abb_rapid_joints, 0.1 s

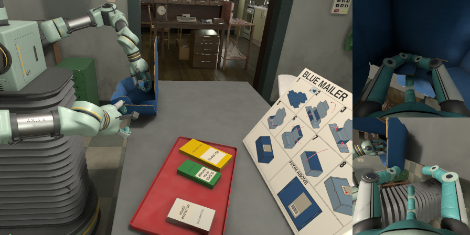R joints 80 76 -89 104 -52 57 -75, 471 -264 894, 23 84 -49, -36 -39 -85, 54, tips 0 -35 146, 30 17 146, -30 17 147. L joints 108 29 -113 106 -120 77 -90, 553 114 860, 33 -3 -94, -80 -54 -26, 0, tips 0 7 146, 7 0 145, -3 -8 145. Torso joints 247. Base. Camera 583 -1014 1308, 9 88 -47, 100 -8 4
T_ROB_R: MoveAbsJ [79.9,75.9,-89.1,103.5,-51.7,56.5,-75.1], vmax, fine, tool0;
T_ROB_R: g_MoveTo 53.5;
T_ROB_R: Set_thumb [0.0,-34.8,146.3];
T_ROB_R: Set_index [30.1,17.5,146.3];
T_ROB_R: Set_middle [-30.0,17.4,146.5];
T_ROB_L: MoveAbsJ [107.7,28.6,-113.1,105.5,-119.8,77.4,-90.4], vmax, fine, tool0;
T_ROB_L: g_MoveTo 0.0;
T_ROB_L: Set_thumb [0.0,7.3,145.9];
T_ROB_L: Set_index [6.7,0.3,145.1];
T_ROB_L: Set_middle [-3.2,-7.8,144.7];
Set_torso [247.0];
Set_base [0.0,0.0,0.0];

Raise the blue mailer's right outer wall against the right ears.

T_ROB_R: MoveAbsJ [76.1,79.7,-89.0,111.1,-47.8,46.4,-72.5], vmax, fine, tool0;
T_ROB_R: g_MoveTo 58.8;
T_ROB_R: Set_thumb [0.0,-38.8,146.3];
T_ROB_R: Set_index [33.1,19.4,146.3];
T_ROB_R: Set_middle [-33.0,19.4,146.5];
T_ROB_L: MoveAbsJ [107.2,28.1,-113.6,104.5,-119.2,77.6,-91.2], vmax, fine, tool0;
T_ROB_L: g_MoveTo 24.8;
T_ROB_L: Set_thumb [0.0,-14.2,131.4];
T_ROB_L: Set_index [-20.4,11.7,123.7];
T_ROB_L: Set_middle [19.8,13.1,123.8];
